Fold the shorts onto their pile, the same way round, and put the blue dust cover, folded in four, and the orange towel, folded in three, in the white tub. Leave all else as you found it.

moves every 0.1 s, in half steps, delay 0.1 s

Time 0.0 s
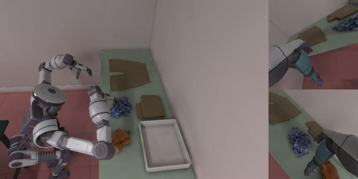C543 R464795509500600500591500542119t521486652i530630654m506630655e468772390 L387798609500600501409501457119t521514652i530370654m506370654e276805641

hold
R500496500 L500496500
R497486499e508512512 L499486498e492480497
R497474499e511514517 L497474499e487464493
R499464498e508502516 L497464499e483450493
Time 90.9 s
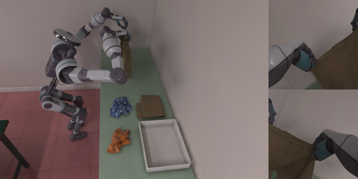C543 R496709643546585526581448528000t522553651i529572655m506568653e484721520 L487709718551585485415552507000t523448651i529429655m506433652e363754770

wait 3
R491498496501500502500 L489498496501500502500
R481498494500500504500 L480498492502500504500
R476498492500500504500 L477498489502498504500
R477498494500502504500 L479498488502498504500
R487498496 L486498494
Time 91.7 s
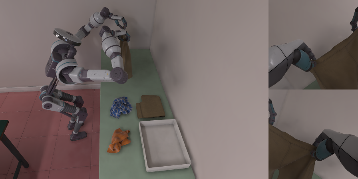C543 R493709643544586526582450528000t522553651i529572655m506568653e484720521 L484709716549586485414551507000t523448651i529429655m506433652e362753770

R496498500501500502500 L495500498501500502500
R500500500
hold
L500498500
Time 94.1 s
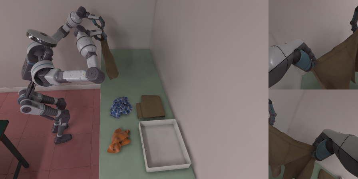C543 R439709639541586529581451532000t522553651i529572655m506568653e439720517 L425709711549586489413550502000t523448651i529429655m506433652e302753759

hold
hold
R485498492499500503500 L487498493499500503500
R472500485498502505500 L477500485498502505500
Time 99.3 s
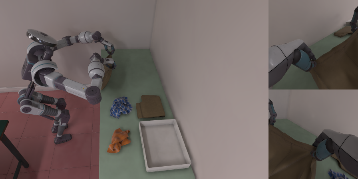C543 R458784631517596523593476529000t522552651i529572655m506567652e436752496 L449784703522596482403524506000t523449651i529429654m506433652e311780753

hold
hold
hold
hold
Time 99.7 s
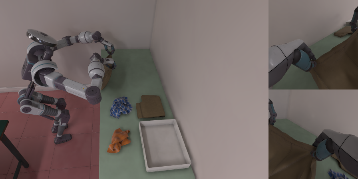C543 R458784631517596523593476529000t522552651i529572655m506567652e436752496 L449784703522596482403524506000t523449651i529429654m506433652e311780753

hold
hold
hold
hold
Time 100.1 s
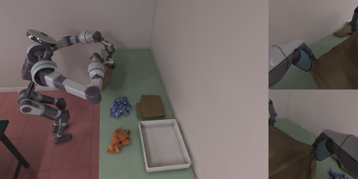C543 R458784631517596523593476529000t522552651i529572655m506567652e436752496 L449784703522596482403524506000t523449651i529429654m506433652e311780753

hold
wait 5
R504506500 L504506503
R510514502499500498500 L508514503
R514524502501500497500 L514524502501500497500
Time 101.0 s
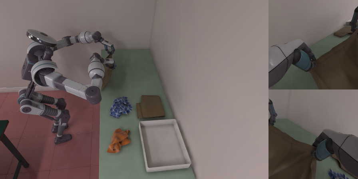C543 R458784631517596523593476529000t522553651i529572655m506567652e436752496 L449784703523596482403524506000t523449651i529429654m506433652e311780753

R519530502501500497500 L519532502
R522536500500502496500 L521536503500500496500
R523538502e500514500 L524536504
R526538503502500495500e498512496 L525540505500500496500
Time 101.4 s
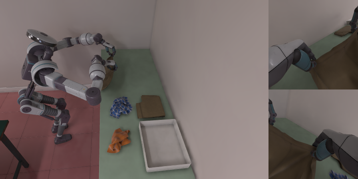C543 R462791631519595523592474529000t522553651i529572655m506567652e435756496 L453790704525595482404526506000t523449651i529429654m506433652e312784752

R529536504 L527538504502500495500
R528536502500500496500 L527536504
R528534502500500496500 L529534504502498495500
R530534503502500495500 L530536505
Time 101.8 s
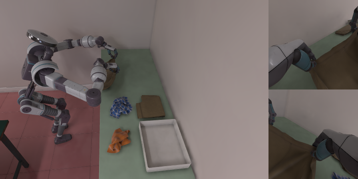C543 R468799632522595523591472529000t522553651i529572655m506567652e435759496 L459799705527595483404528506000t523449651i529429655m506433652e315788750

R530534503 L530534505500500496500
R530534503502500495500 L530532505500500496500e513512489
R530532503 L530532505502500495500e511512490
R530530503500500496500 L531530504502500495500e513514489
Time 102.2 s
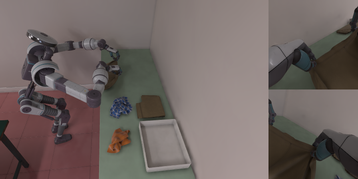C543 R475806632525594523591468528000t522553651i529572655m506567652e435763496 L466806706530594483405531506000t523449651i529429655m506433652e317792747

R533528504500500496500 L532532506
R536528504502500495500 L534526505500500496500
R535528503e501510506 L534526505502498495500
R535526503503500496500e501508506 L535526507502498495500
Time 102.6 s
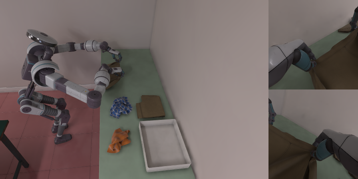C543 R482813633528593524590466529000t522553651i529572655m506567652e435766497 L473813707532593483406534506000t523449651i529429655m506433652e321795744

R537524502502500495500e501508506 L535526507502500495500
R539524503 L537526506
R540524504500500496500 L538526505500500496500
R540524504502500495500 L539524507500498496500
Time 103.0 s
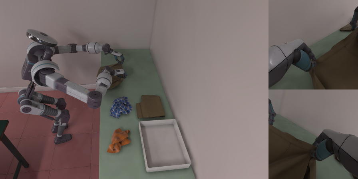C543 R490819634530592524589464529000t522553651i529572655m506567652e436768499 L481818708535592484407536506000t523449651i529429655m506432652e327798741

R540522504 L539524507502498495500
R542520504502500495500 L541522506
R541518502e504506512 L541522506502500495500
R539516503e504504513 L539518507
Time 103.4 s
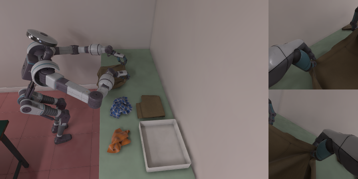C543 R498824635533591524587461529000t522553651i529572655m506567652e436771501 L489824709538591484408539506000t523449651i529429655m506432652e333800736

R538514504501502497500e504508512 L535516507
R528512502e503506510 L527510504501498497500
R521506501501500497500e503500505 L518508504
L508502503501500497500
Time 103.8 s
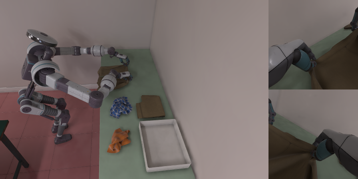C543 R506828636534591524587460528000t522553651i529572655m506567652e437772504 L497827710539591484409541506000t523449651i529429655m506432653e339801732

R504500498501500497500 L503500501
hold
hold
hold
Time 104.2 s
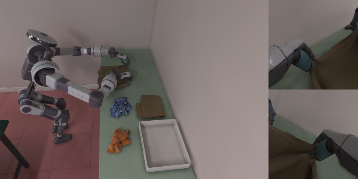C543 R507828636536590525586458528000t522553651i529572655m506567652e437772504 L498828710540590484409542506000t523449651i529429655m506432653e340801732

hold
hold
hold
hold
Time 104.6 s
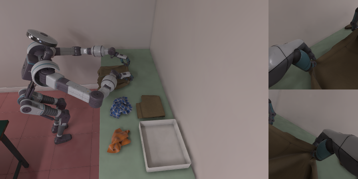C543 R507828636536590525586458528000t522553651i529572655m506567652e437772504 L498828710540590484409542506000t523449651i529429655m506432653e340801732

hold
hold
hold
hold
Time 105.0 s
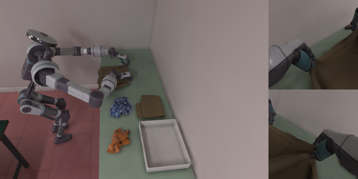C543 R507828636536590525586458528000t522553651i529572655m506567652e437772504 L498828710540590484409542506000t523449651i529429655m506432653e340801732

hold
hold
hold
hold
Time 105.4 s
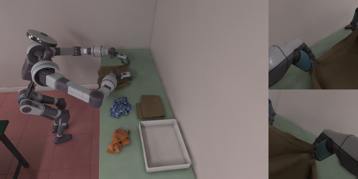C543 R507828636536590525586458528000t522553651i529572655m506567652e437772504 L498828710540590484409542506000t523449651i529429655m506432653e340801732

hold
hold
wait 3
R506500499499500503500 L505504502499500503500
R513504500499500507500 L511508504499500507500
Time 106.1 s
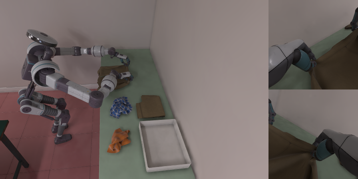C543 R507828636536590525586458528000t522553651i529572655m506567652e437772504 L498828710540590484409542506000t523449651i529429655m506432653e340801732

R522508500499500512500 L521512505499500512500
R528512497498502514500 L526514507500500513500
R530514498499502516500 L528516506499500516500
R529514499499500516500 L526516507499498516500
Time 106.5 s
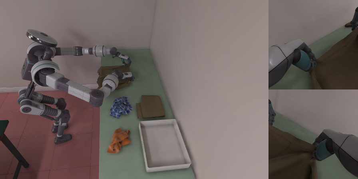C543 R511830636529593524589465528000t522553651i529572655m506567652e438771506 L502830711534593483407535506000t523449651i529429655m506432653e346799728

R523510497499500512500 L521512507499498512500
R518506495499500507500 L515508508502500508500
R510500497500500504500 L507504505
L502502504501498502500
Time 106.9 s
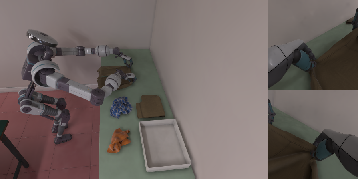C543 R515833636520595523592474529000t522553651i529572655m506567652e440771509 L506833712525595482404526506000t523449651i529429655m506432653e354795723

hold
hold
hold
R500500500 L500500500
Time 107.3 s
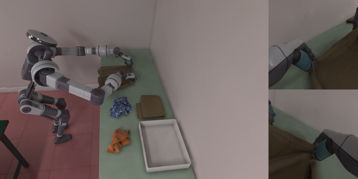C543 R516833637519595523592474529000t522553651i529572655m506567652e440770509 L506833712524595482403525505000t523449651i529429655m506432653e355795723

hold
hold
hold
R500500500 L500500500
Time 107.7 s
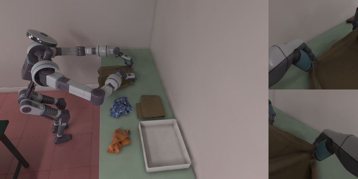C543 R516833637519595523592474529000t522553651i529572655m506567652e440771509 L506834711524595483403525505000t523449651i529429655m506432653e355795723

hold
hold
hold
Lt501482493
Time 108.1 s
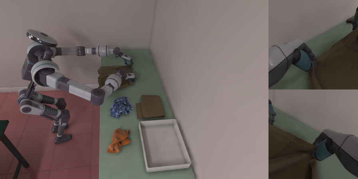C543 R515834637519595523592474529000t522553651i529572655m506567652e440771510 L507834711524595483403525505000t523449651i529429655m506432653e355795723

Rt501512495i501486495m500498499 Lt500487495i500513495m500503499
Rt500501500i501494498m500502501 Lt499498499i500505498m500499501
Rt499491502i500501500m500507502 Lt498508502i500498500m499494502
Rt499489502i499503500m500507502 Lt498510502i500497500m500493501
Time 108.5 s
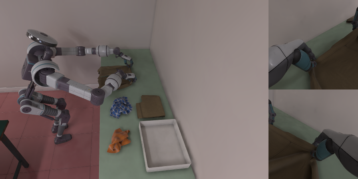C543 R516833637519595523592474529000t523552651i530572655m506568653e440771509 L506834711524595483403525505000t523449651i530429655m506432653e355795723

Rt499489502m500505501 Lt498510502i500496501m500494501
Rt500495501i500502500 Lt499505501i500498500m500498500
Rt500499500 Lt500501500
hold
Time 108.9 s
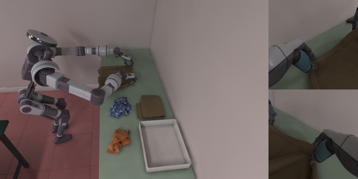C543 R516833637519595523592474529014t521541653i529575655m506575654e440771509 L506834711524595483403525505014t521459654i530425655m506425655e355795723

Rt500498500i500503500m500503500 Lt500502500i500497500m500498500
hold
Rm500502500
hold
Rt500496500i500503500m500503500 Lt500504500i500497500m500496500
hold
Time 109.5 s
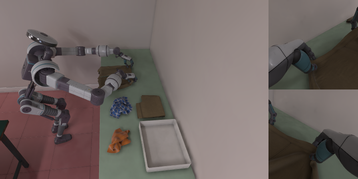C543 R516833637519595523592474529018t521539653i529578655m506578654e440771509 L506834711524595483403525505018t521461653i530422655m506423655e355795723

hold
Rt500499500 Lt501500500m500500499
Rt500497500i500503500m500503500 Lt500503500i500497500m500497500
Lt500503500
Lt500503500i500497500
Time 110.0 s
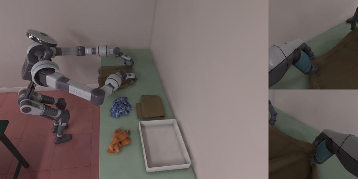C543 R516833637519595523592474529026t521535653i530581655m506581654e440771509 L506834711524595483403525505025t521465653i530419655m506419654e355795723

Rm500501500
hold
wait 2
R505492497t500498500i500501500m500501500 L502492504t500501500i500499500m500499500
R509480496 L504482507
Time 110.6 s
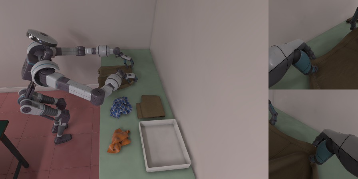C543 R516833637519595523592474529030t521533653i530583655m506584654e440771509 L506834711524595483403525505031t521468653i530416655m506416655e355795723

R510470493t500497500i500503500m500503500 L506470508t500503500i500498500m500497500
R510468493t500499500i500501500m500501500 L506464508t500501500i500499500m500499500
R507464492t500496500i500504500m500504500 L504460509t500504500i500496500m500496500
R506460490498500501500t500499500i500501500m500501500 L502462513t500501500i500499500m500499500
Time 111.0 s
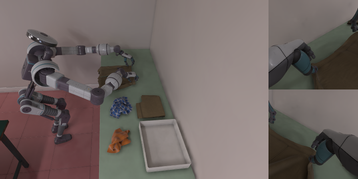C543 R518827635519595523592474529035t521530653i530586655m506586655e440768508 L508827713524595483403525505035t521469653i530414655m506414655e356792723

R503460487497500504500t500496500i500504500m500504500e500472491 L498462514502502504500t500504500i500496500m500496500
R495462485496498506500t500499500i500501500m500501500e501470493 L492462515504502507500t501501500i500499500m500499500
R483462479493496508500t501496500i500504500m500503500e498470487 L479462517503504510500t501504500i500497500m500497500
R470464475490496512500t501499500i500501500m500501500e495472482 L463462521504504513500t500501500i500499500m500499500
